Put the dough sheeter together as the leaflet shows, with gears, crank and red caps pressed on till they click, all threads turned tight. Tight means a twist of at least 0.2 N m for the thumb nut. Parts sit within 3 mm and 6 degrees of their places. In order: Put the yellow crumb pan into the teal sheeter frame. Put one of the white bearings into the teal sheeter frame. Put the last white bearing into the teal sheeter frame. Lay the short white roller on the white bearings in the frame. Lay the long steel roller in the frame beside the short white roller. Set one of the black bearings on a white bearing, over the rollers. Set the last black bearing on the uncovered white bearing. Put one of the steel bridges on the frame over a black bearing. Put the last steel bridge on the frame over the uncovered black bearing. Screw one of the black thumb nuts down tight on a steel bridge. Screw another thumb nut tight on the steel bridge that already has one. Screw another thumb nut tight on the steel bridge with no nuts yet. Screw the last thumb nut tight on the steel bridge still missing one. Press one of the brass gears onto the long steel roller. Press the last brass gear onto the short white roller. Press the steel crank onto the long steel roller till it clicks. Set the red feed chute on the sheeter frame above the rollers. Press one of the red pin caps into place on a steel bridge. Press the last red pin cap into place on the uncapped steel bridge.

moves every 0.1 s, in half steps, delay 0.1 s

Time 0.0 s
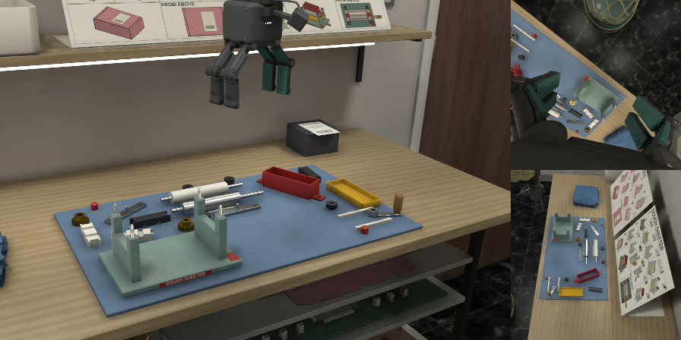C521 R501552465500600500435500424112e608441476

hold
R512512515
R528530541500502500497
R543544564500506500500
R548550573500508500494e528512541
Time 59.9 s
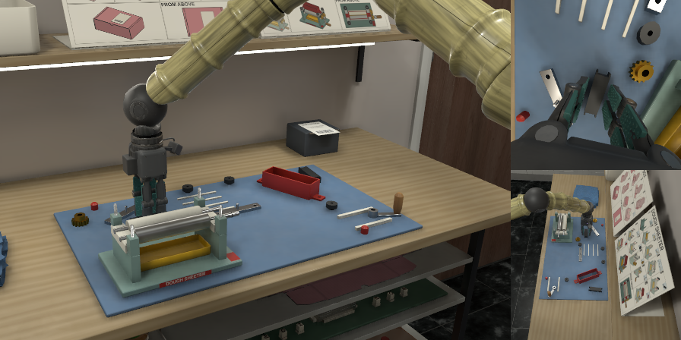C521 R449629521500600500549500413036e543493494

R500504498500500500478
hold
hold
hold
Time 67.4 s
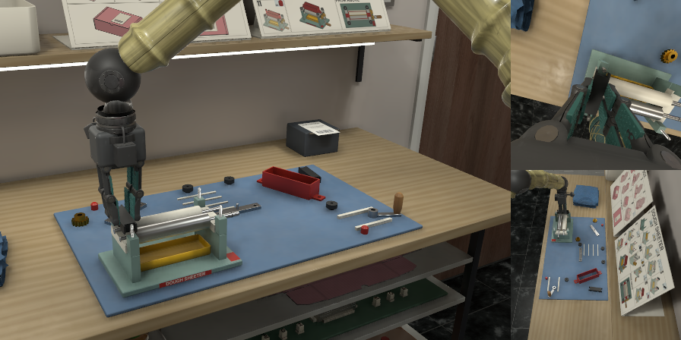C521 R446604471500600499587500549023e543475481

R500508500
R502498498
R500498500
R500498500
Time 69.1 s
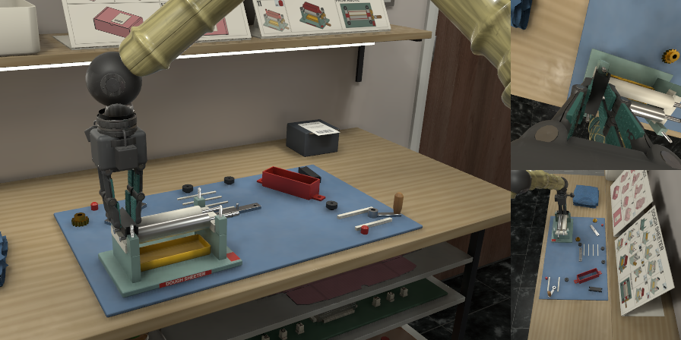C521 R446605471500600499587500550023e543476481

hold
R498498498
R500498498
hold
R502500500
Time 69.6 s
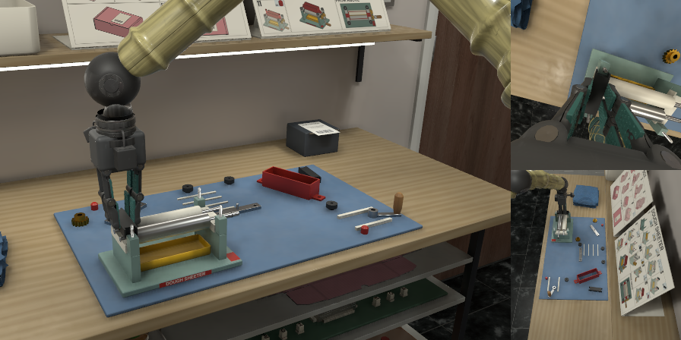C521 R446606471500600499587500550023e542476481

R502504500
R502508500
R500508498
R500508498
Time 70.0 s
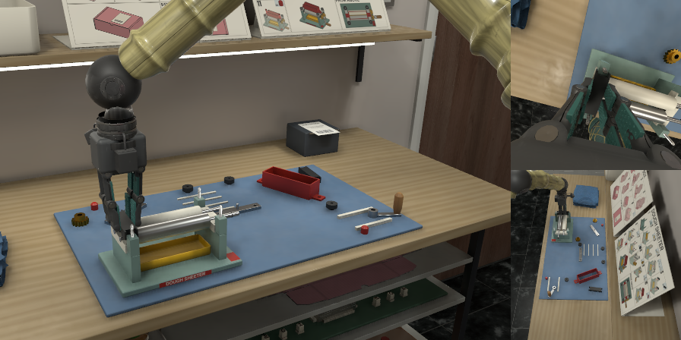C521 R446607471500600499587500550023e542476481

hold
R502502500500500500510
R502498500500500500508
hold
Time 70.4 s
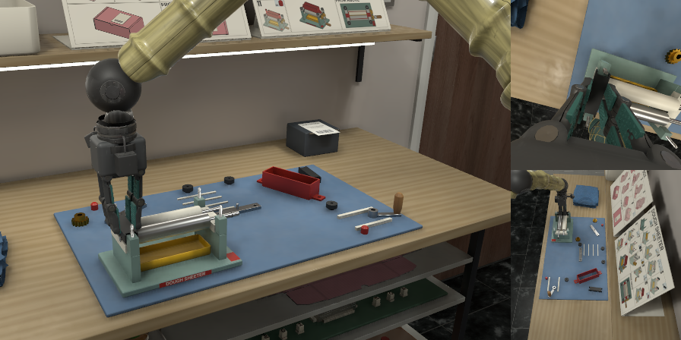C521 R446608471500600499587500550030e541477481

R500498498
hold
hold
hold
R502476500
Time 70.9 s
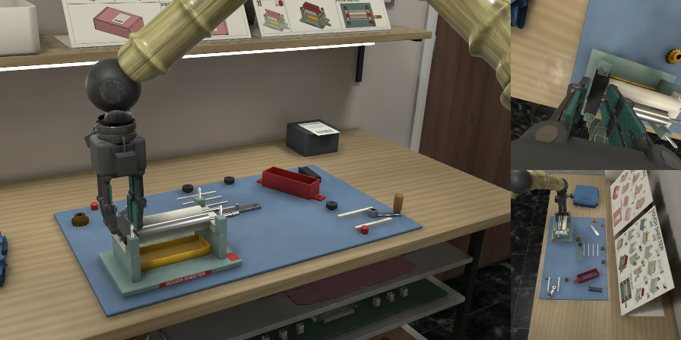C521 R446608471500600499587500550031e541477481

R504454504500504500500
R525450524500518500500
R549464545500536500503e541454486
R567478567500548500500e527432449
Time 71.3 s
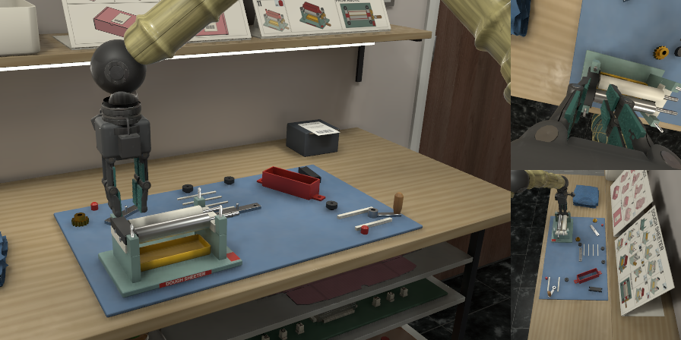C521 R450600474500600499591500541031e546473481

R575486581500558498504e505424419
R578490590502568498500e488432409
R583494596502574498503e486452427
R583502600502578498500e494476460
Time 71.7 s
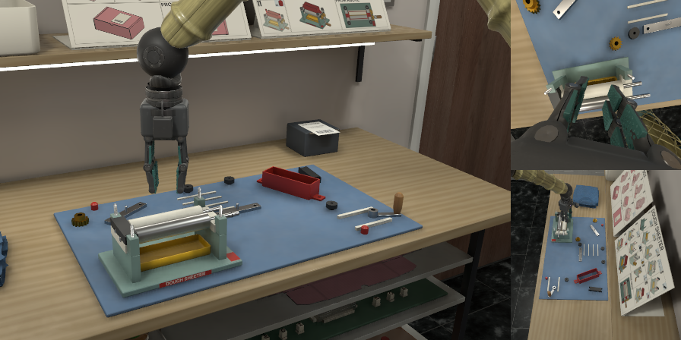C521 R463598490500600499600500504036e549459467

R583514602500582498503e483492470
R579522600500584498500e476502478
R575522597502584498503
R576522592504584500500
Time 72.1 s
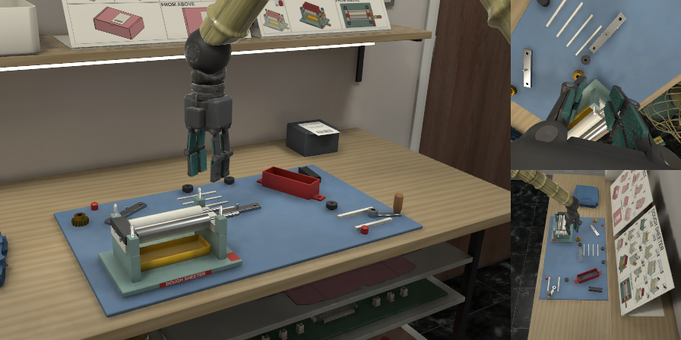C521 R480600512500600498584499446043e546456461

R578522594504584500503
R576524594502586498500
R574526593500586498503
R572524595502584500500
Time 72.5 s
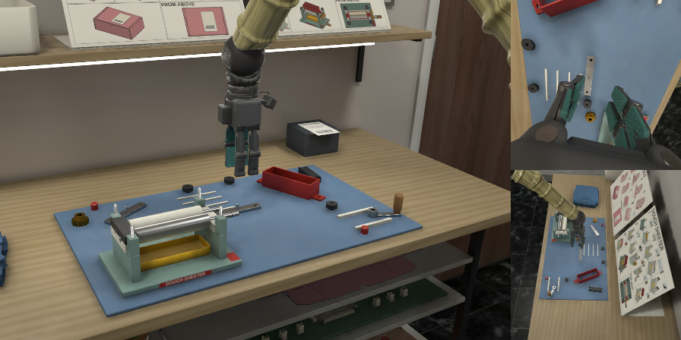C521 R499606535500600499528499404051e544460465

R577522596502584500500e477540531
R579522596502584500500e476548535
R578524594502582498500
R579524596500578498500
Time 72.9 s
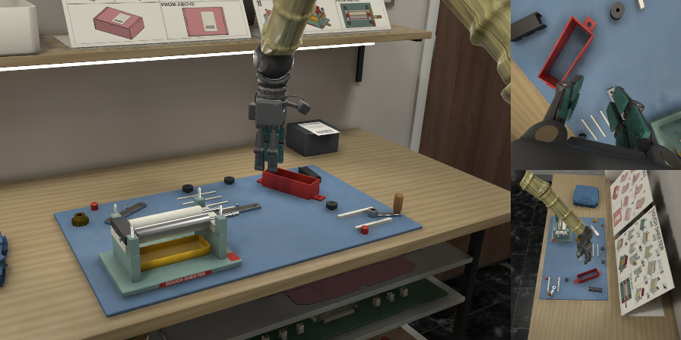C521 R515612556500600499466499406052e540469472

R579524596500574500503
R579524596502570500500
R576524591502564500500
R564524576502552500500
